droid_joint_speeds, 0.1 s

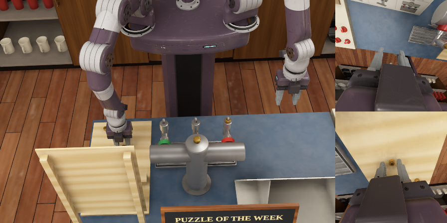R joints 20 68 35 90 -1 -12 -19, 310 -278 30, -1 1 -100, 0 -100 -1, 33. L joints 23 12 36 108 -1 25 -23, 352 315 317, -1 0 -100, -1 -100 0, 44. Torso joints 842. Base. Camera 1235 -33 1326, -64 -4 -76, 0 100 -5

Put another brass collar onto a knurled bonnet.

[0.03, 0.19, -0.02, -0.17, 0.00, 0.00, -0.03, 0.65, 0.00, 0.00, 0.00, 0.01, 0.00, 0.00, 0.00, 0.53, 0.000, 0.000, 0.000, 0.00]
